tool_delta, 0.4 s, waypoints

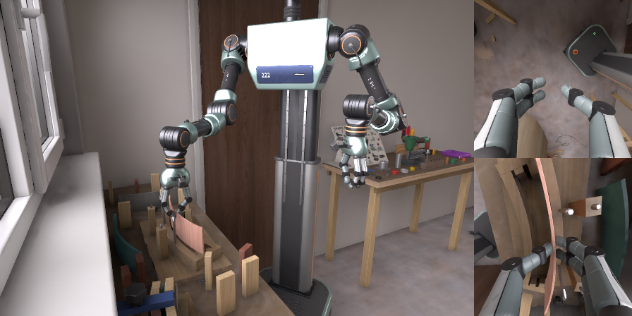R -194 392 853, -4 100 -6, -88 -6 -48, 0, tips 0 -7 144, 12 8 145, -12 8 145. L 358 303 883, 0 100 1, -23 -1 97, 23, tips 0 21 145, 12 -19 146, -12 -19 146. Base. Camera 1320, 0 25 97, 100 1 0

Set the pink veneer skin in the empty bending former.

R494504501500500503500t500516492i500487495m500487494 L500500500500500500501t500501500i500500500m500500500 B500500500
